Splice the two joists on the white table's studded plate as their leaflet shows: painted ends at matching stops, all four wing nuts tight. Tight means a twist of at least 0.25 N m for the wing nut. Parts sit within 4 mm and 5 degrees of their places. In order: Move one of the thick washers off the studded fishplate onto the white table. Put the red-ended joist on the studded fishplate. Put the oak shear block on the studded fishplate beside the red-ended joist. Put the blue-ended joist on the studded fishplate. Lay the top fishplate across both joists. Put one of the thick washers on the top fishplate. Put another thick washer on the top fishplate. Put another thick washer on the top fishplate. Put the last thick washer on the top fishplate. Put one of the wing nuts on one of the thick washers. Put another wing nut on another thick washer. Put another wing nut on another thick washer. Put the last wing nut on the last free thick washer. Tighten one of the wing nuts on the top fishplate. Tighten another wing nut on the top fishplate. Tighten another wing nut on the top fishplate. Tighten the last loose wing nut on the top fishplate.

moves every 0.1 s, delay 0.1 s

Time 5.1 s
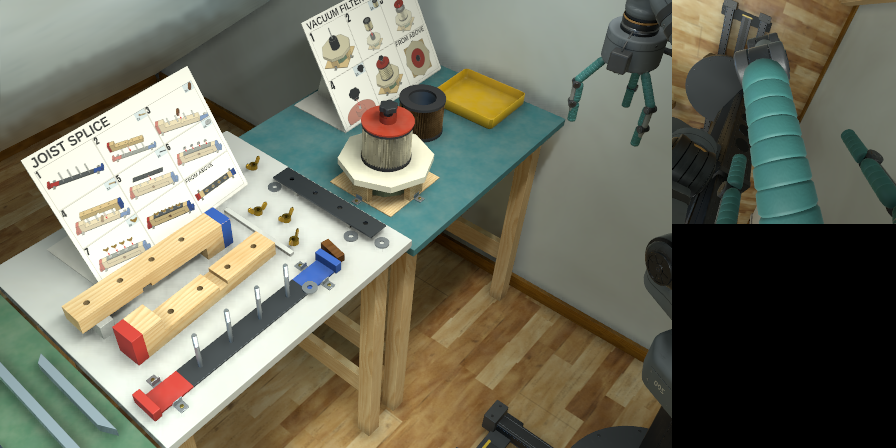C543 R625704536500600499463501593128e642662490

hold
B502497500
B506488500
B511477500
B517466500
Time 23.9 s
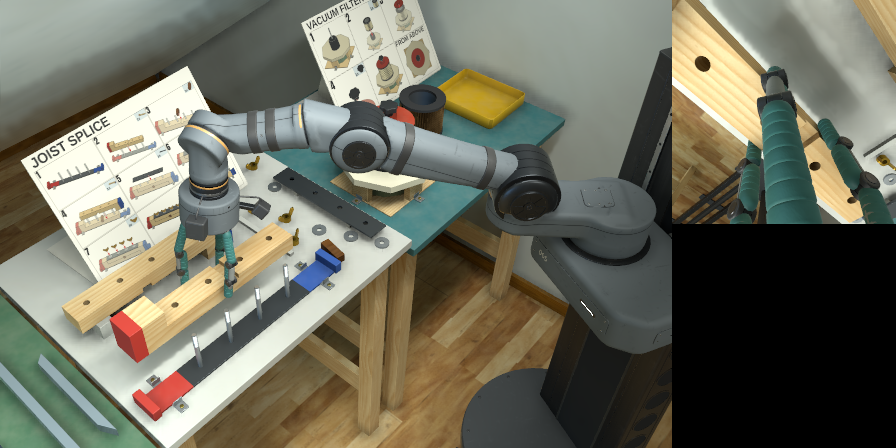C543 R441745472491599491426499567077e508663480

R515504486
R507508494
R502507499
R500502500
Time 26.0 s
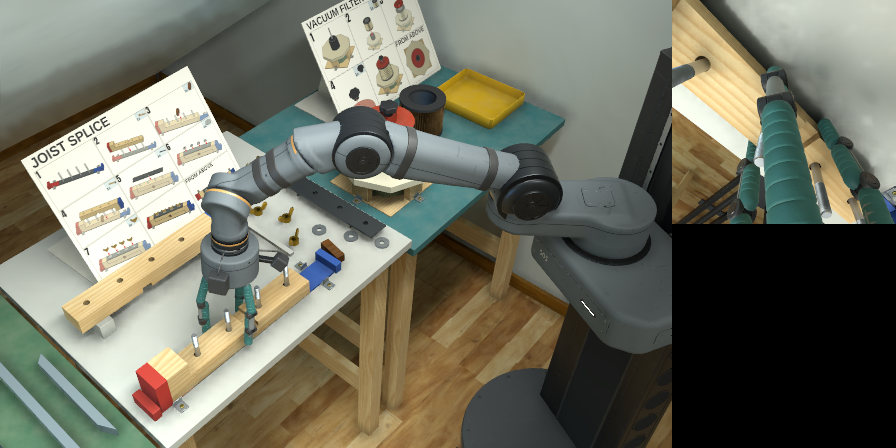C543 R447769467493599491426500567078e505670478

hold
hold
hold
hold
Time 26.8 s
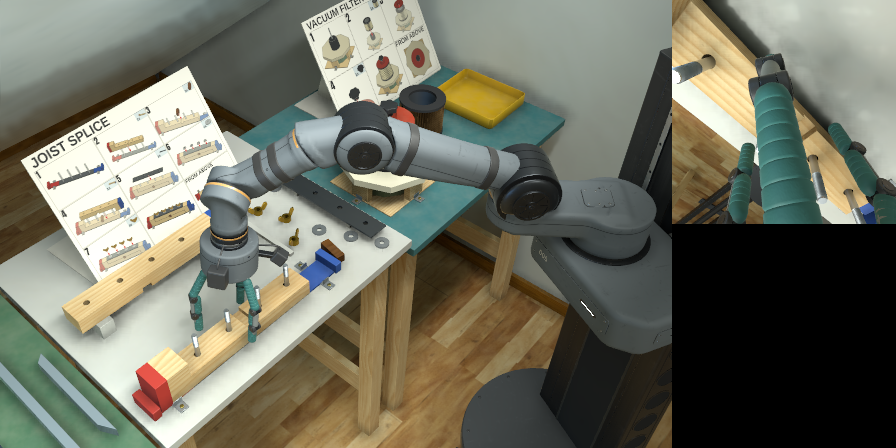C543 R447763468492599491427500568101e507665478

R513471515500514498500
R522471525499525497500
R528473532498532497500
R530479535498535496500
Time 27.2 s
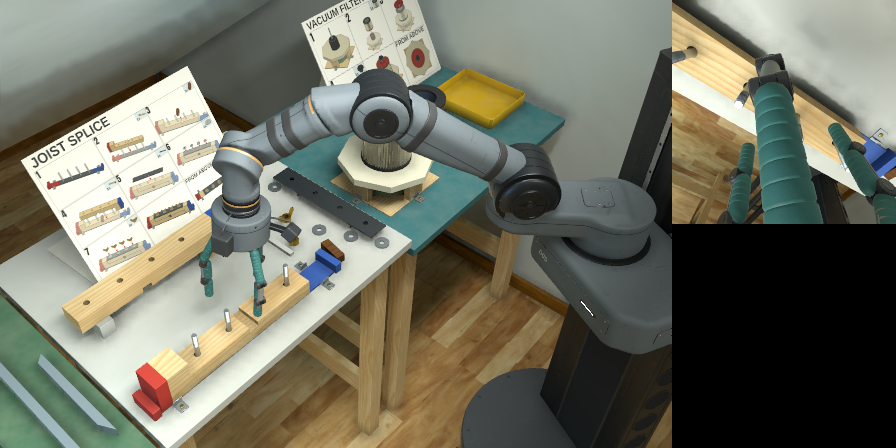C543 R455750478492599493453503588101e515651483

R530489535499536495500
R530498534499536495500
R530502534499535496500e514486519
R531503535499535496500
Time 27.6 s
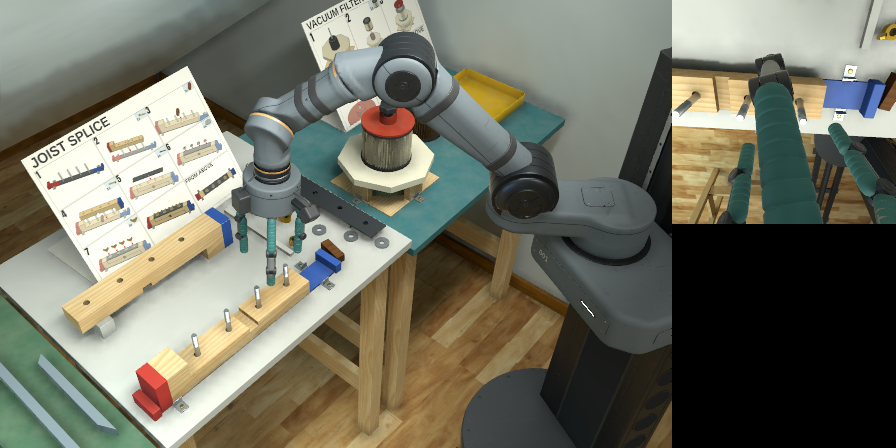C543 R468747493494600495507506600101e523643491

R530505535500535496500
R529508533500535497500
R527515530500533497500
R525526529500529498500
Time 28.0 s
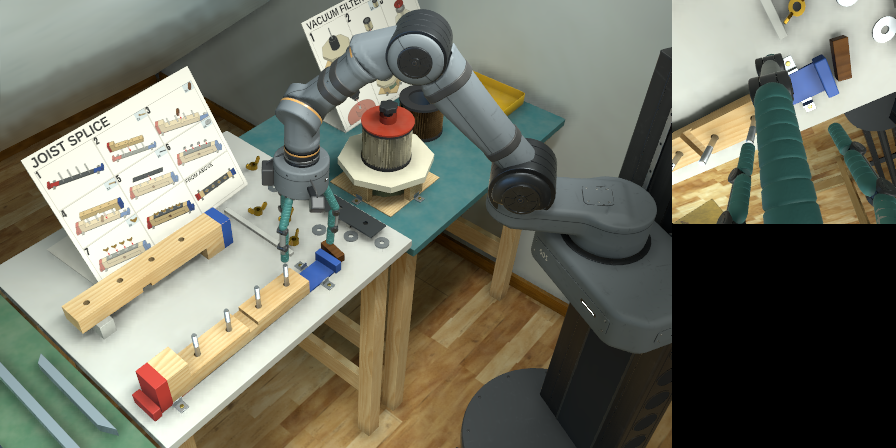C543 R481751507496600496557505582101e528639498

R522532525500525498500
R519530521500522498500
R513521515501515499500
R506509507501506500500
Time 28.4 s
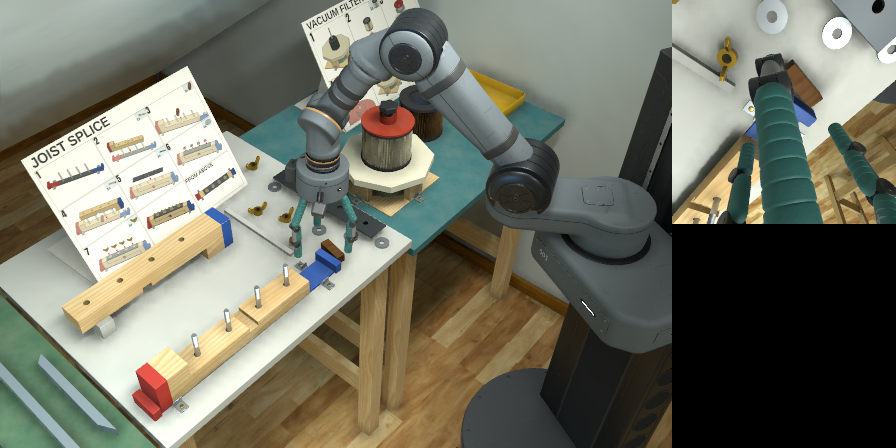C543 R489764517497600497580504560101e526643505

hold
hold
hold
R499508499501499498488
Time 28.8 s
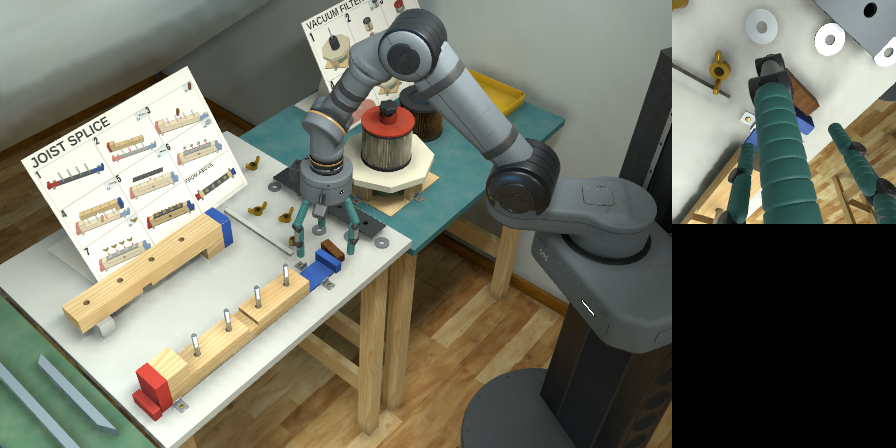C543 R490764517497600498581504559101e526643505

R499514498502498496500
R499514498
R500510499
R501505500500500500500
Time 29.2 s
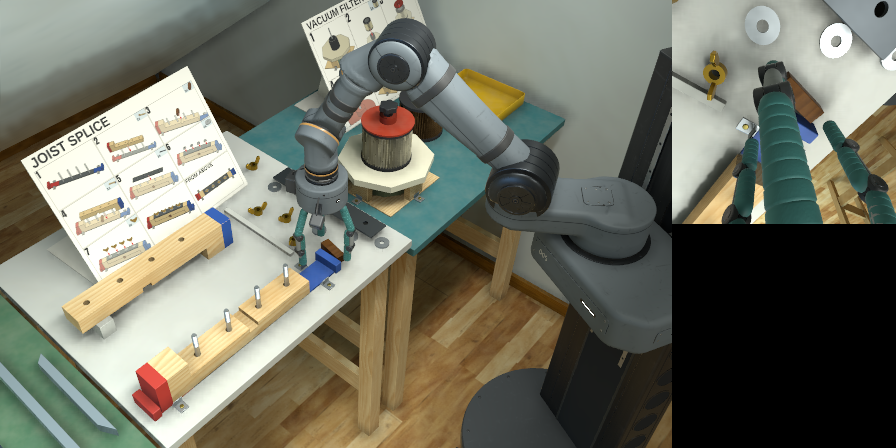C543 R489769517501600500580499560089e521648504

hold
hold
R500500500500500500468
hold
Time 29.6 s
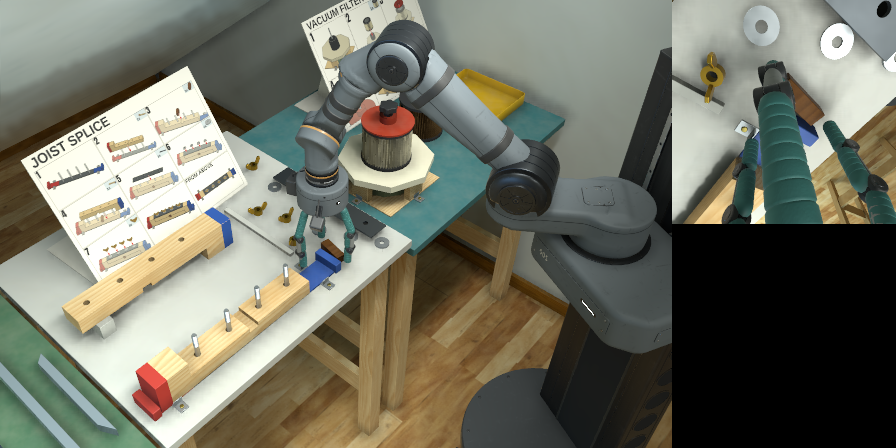C543 R489770517501600500580499560088e521648504

hold
hold
hold
hold
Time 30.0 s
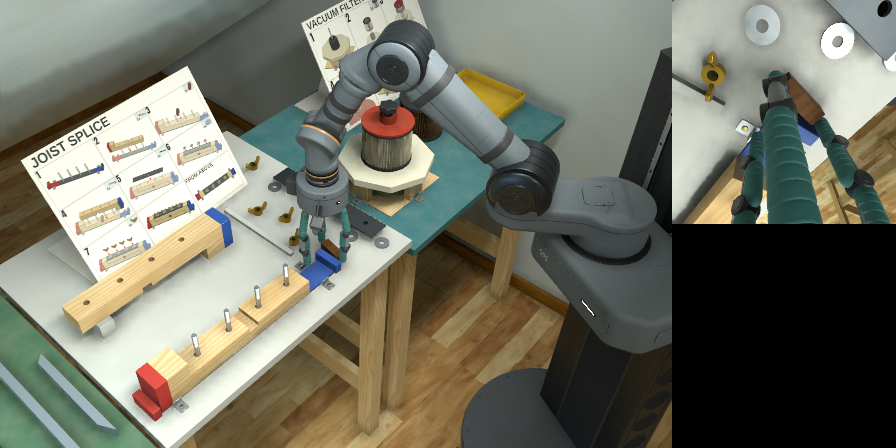C543 R489770517501600499580500560068e521648505

hold
hold
hold
hold
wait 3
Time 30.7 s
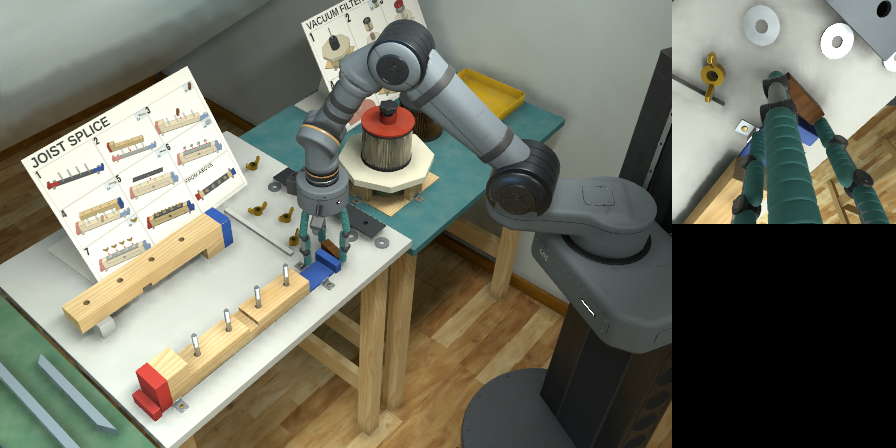C543 R489770517501600499580500560067e521648505

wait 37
R500495500
R500483500
R497470497
R493462490500499500500
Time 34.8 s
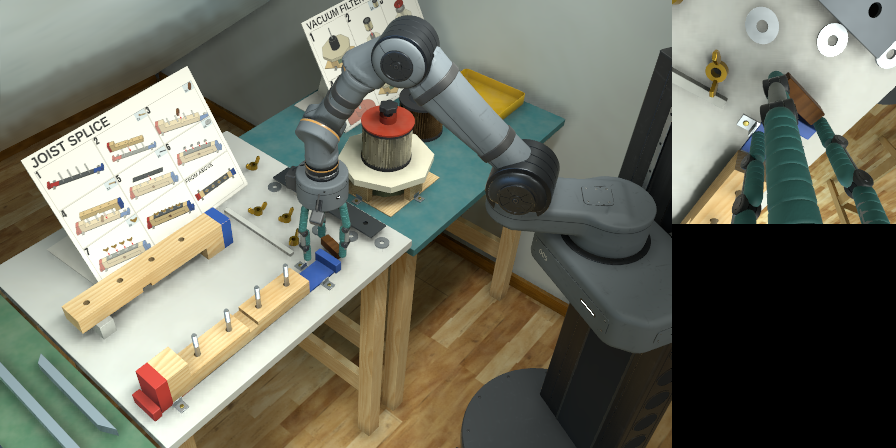C543 R489762516501600500580500560067e525644503

R488460484500498499500
R485462481500498499500
R482467478500498500500
R480474474500497500500
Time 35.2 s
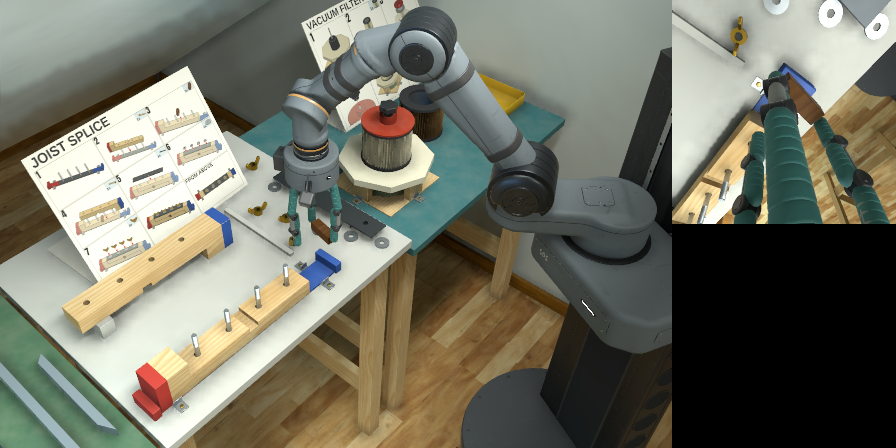C543 R483746509501600500578500563067e529638495

R476481469500496500500
R472488465500496500500
R469493461500496500500
R468498460500496501500
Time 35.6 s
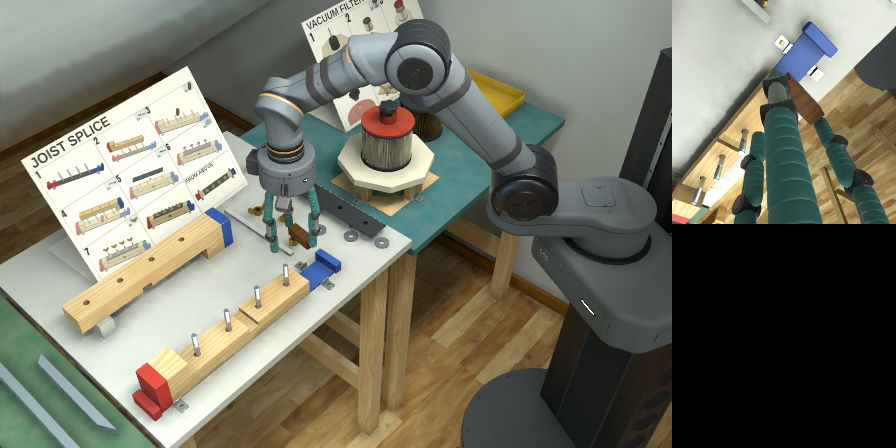C543 R471740494502600500574499567067e524641487

R468500460499495501500
R468500460499495501500
R468500461500495501500
R469501461500496501500
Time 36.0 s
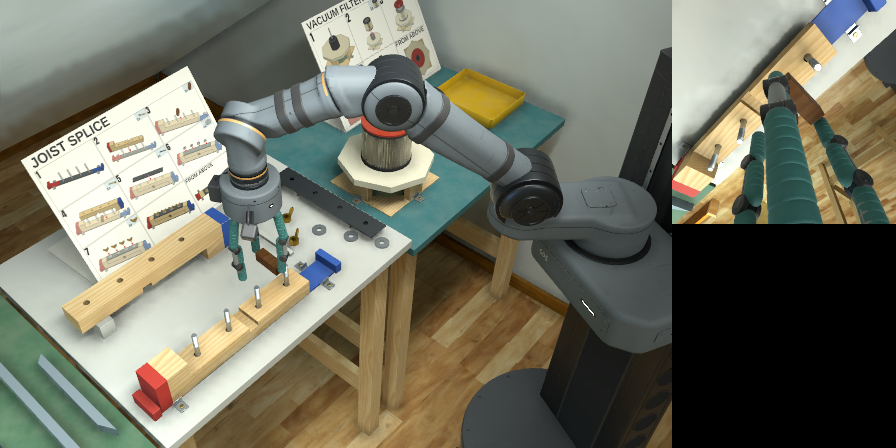C543 R458740476502600500569499572067e514652477

R474506466500497501500
R481514478500497502500
R489515489
R495507496
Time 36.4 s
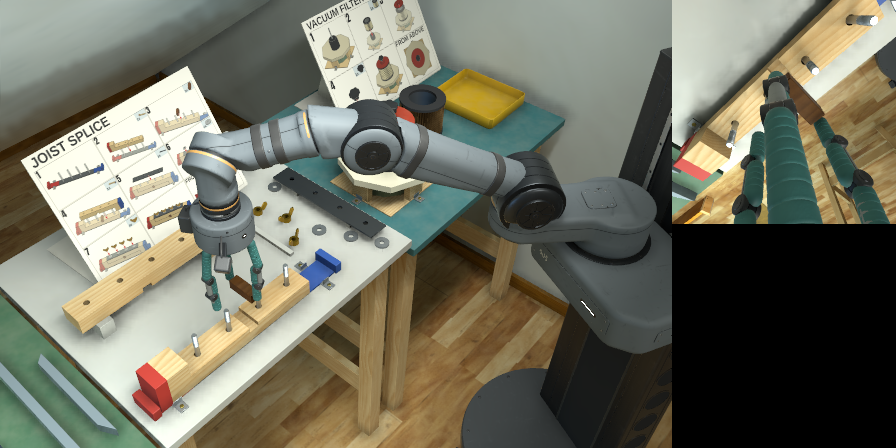C543 R450745465501600501566499575067e508663470

hold
hold
hold
hold
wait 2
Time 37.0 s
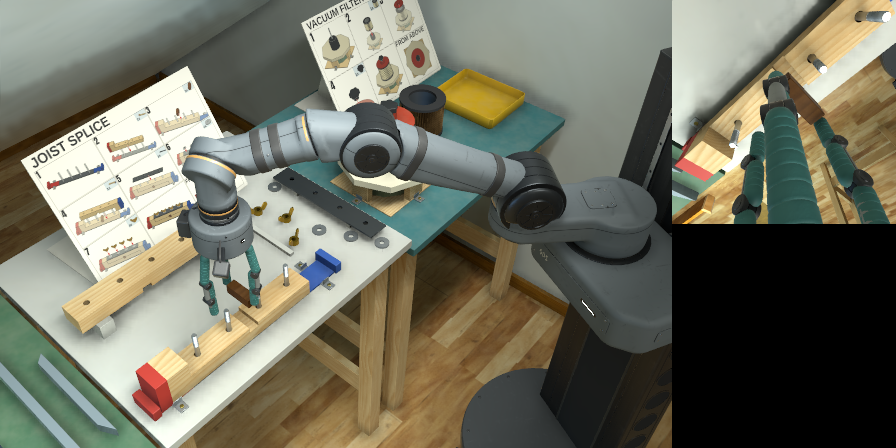C543 R449745465500600500566500575067e508663470

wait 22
R498510500499501499500
R497521500498502498500
R497526500498501498500
R498523500
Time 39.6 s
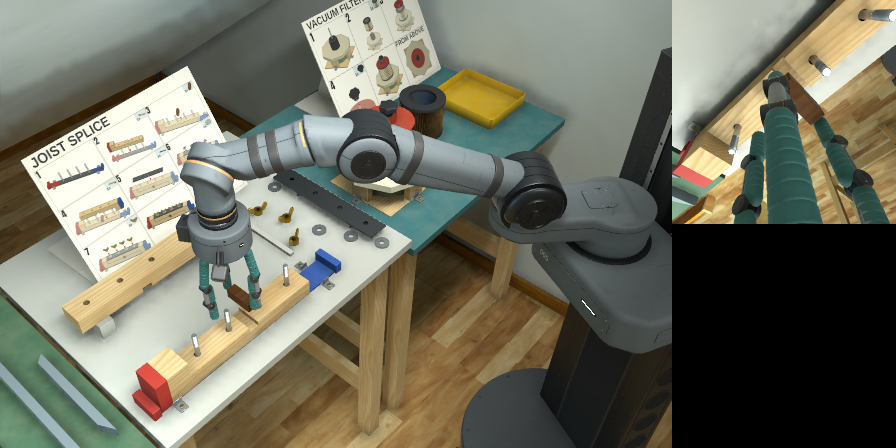C543 R449751465502600499568499574067e505670471

R500519500
R500516500
R499511499
R500508500
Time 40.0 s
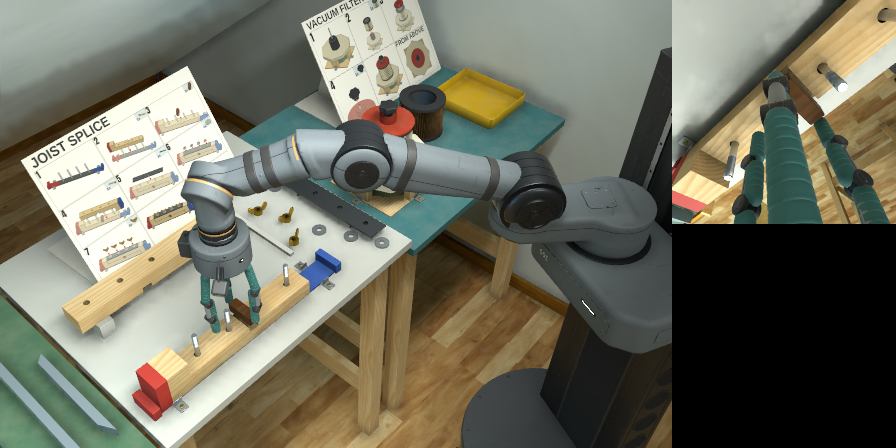C543 R448759465502600498567500574067e504672471

hold
hold
hold
hold
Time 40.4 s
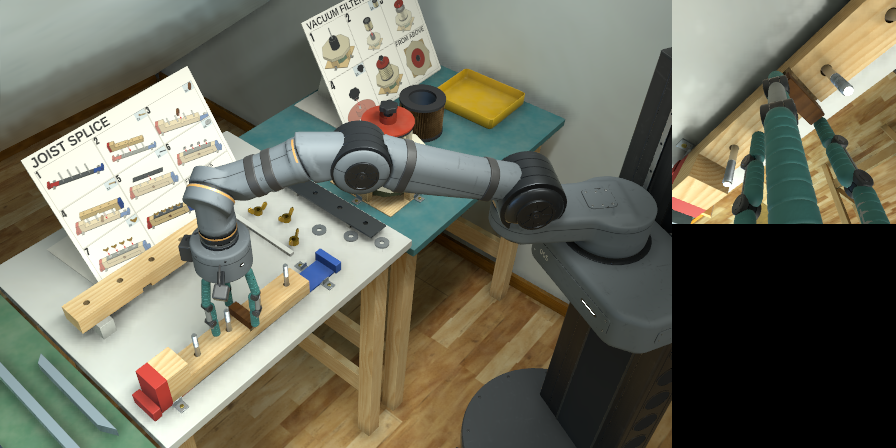C543 R448760465502600498567500574067e504672471

hold
hold
R500506500
R500509500
R500510500
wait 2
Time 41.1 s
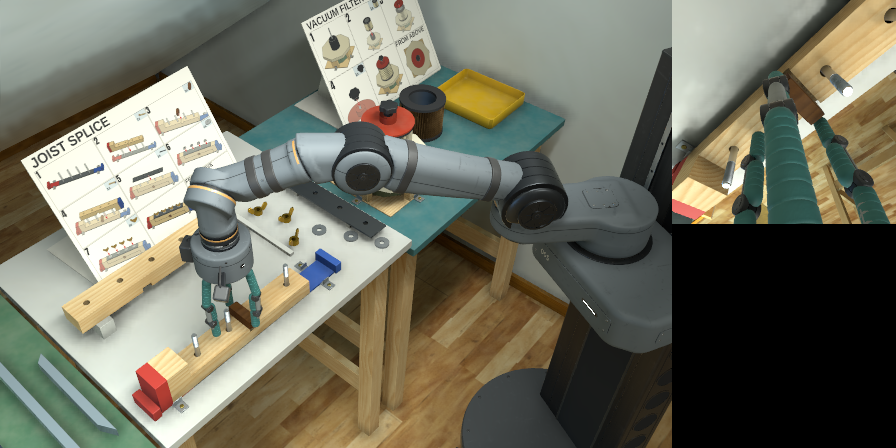C543 R449760465502600499567500574067e504673471

hold
hold
hold
hold
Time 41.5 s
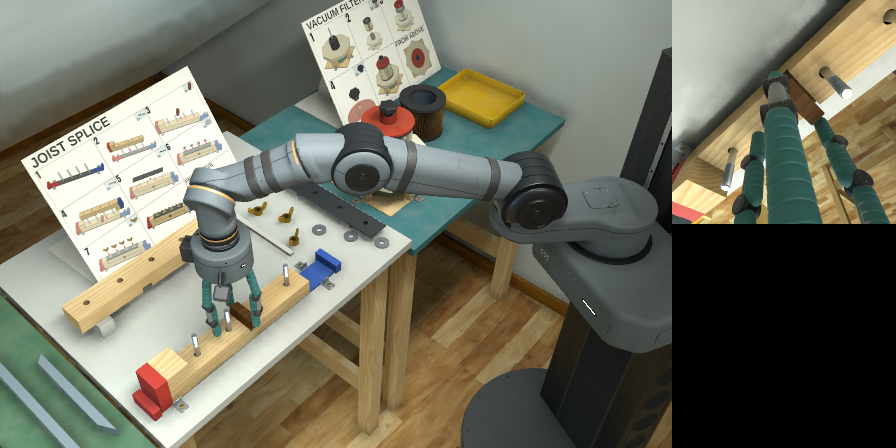C543 R449760465502600499568499574067e504673471

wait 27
R499505499
R500503499
R500503499499500500500
hold
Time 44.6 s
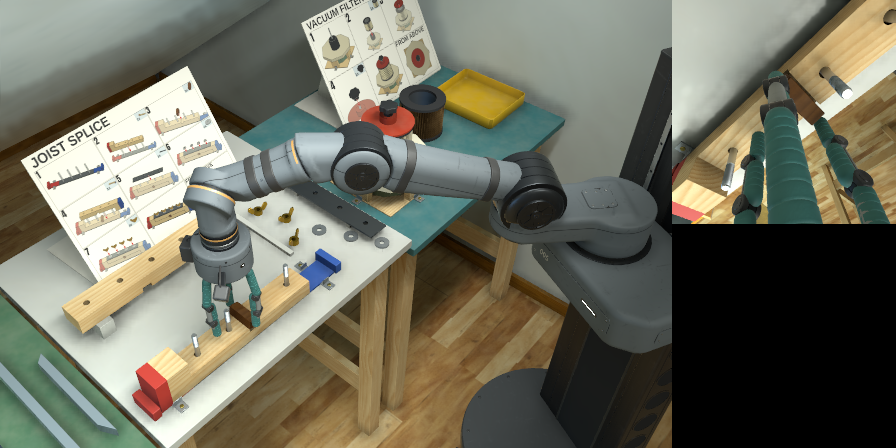C543 R449760465502600499568500574067e504672471

R499503500
hold
hold
hold
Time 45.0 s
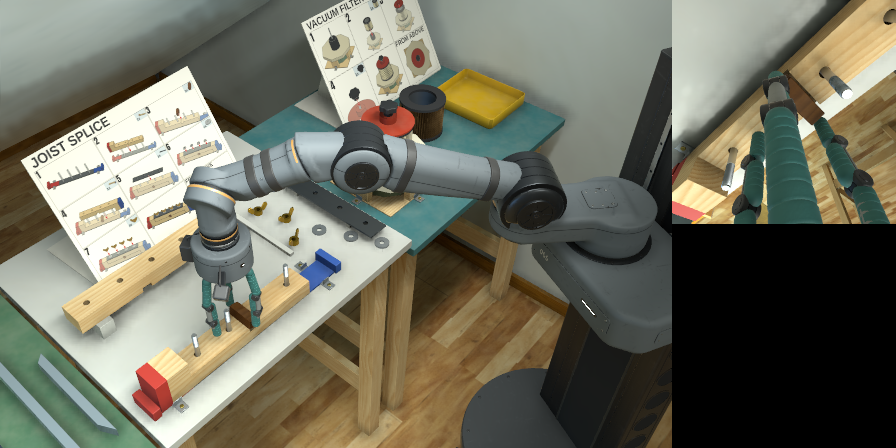C543 R449760465502600498568500574067e504672471

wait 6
R498503499
hold
hold
R498503498
hold
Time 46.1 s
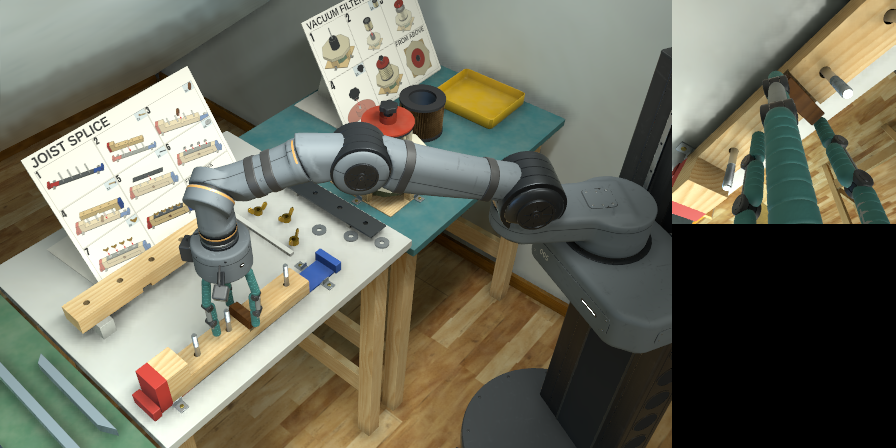C543 R449760465502600498568500573067e504673471

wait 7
R499503498
hold
R500503497
hold
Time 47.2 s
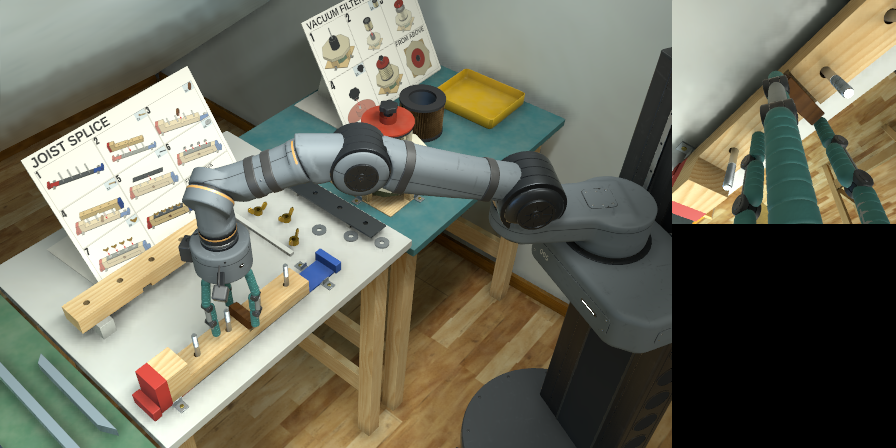C543 R448760465502600499568500574067e504672471

R501503498
hold
hold
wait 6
R502503499
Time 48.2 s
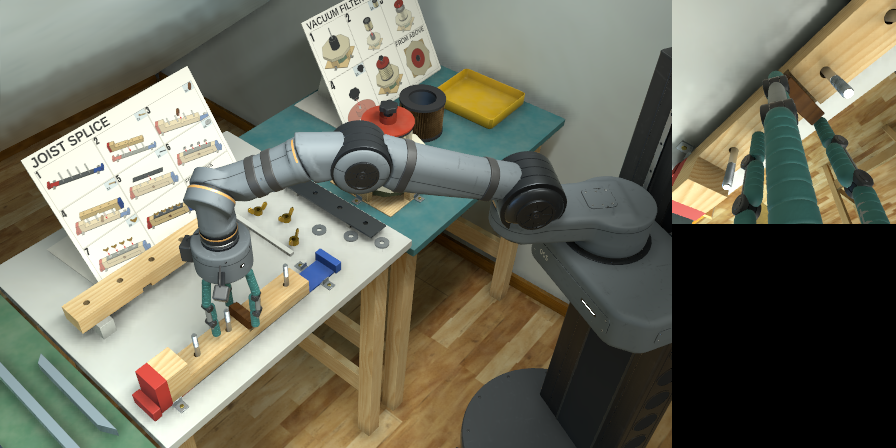C543 R448760465502600499568500574067e504672471

hold
R502503500
R501503500
R500503501
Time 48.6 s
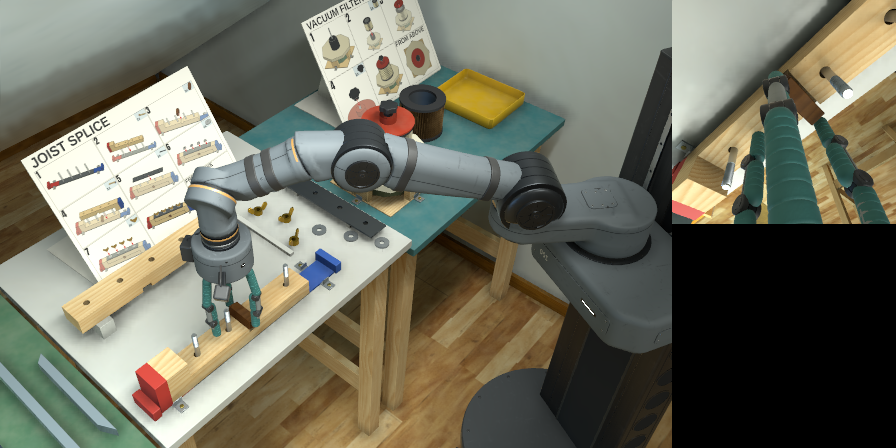C543 R449760465501600498567500574067e504671471

hold
hold
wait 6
R499503501
R498503500
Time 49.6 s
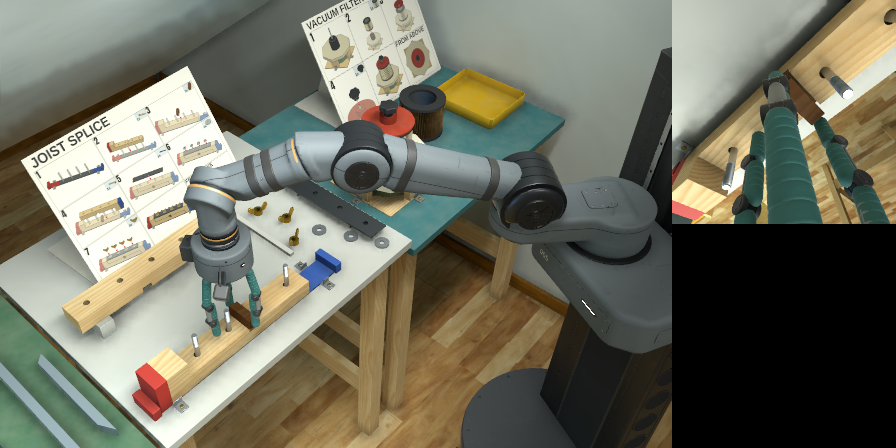C543 R449760465502600498568500574067e504672471

hold
R497503499
R497503498
hold
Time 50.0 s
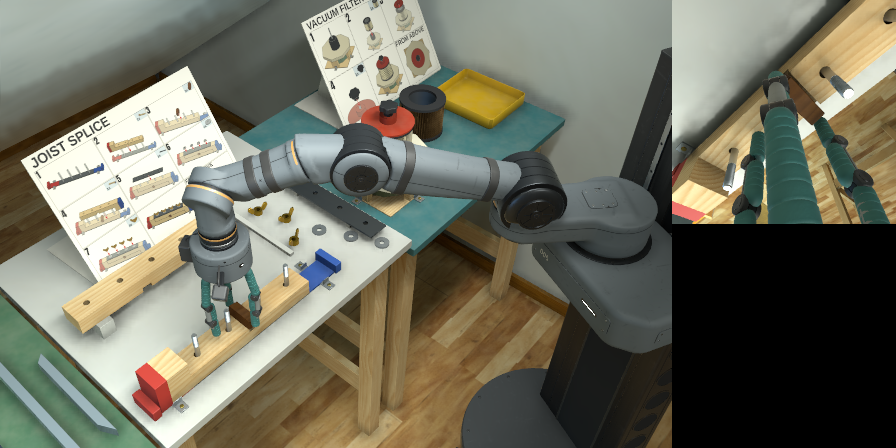C543 R448760465503600499568499573067e504673471

R498503497
hold
hold
hold
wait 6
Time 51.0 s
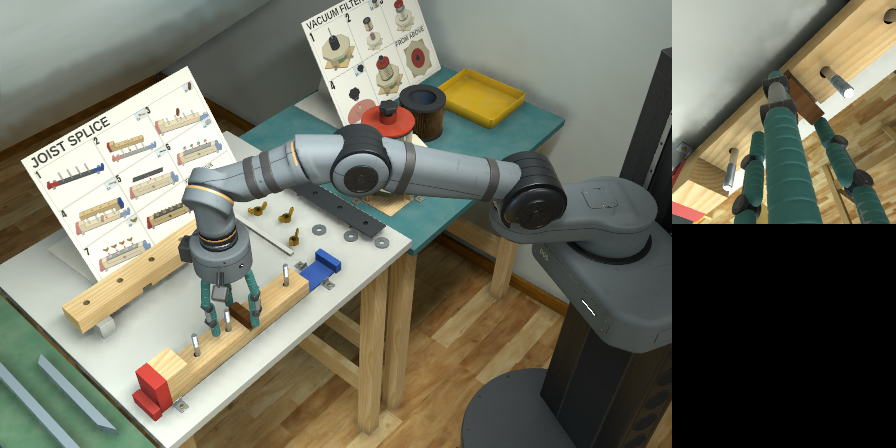C543 R448760465502600499568499573067e504673471

R499503497
R500503496
R501503497
R502503497
hold
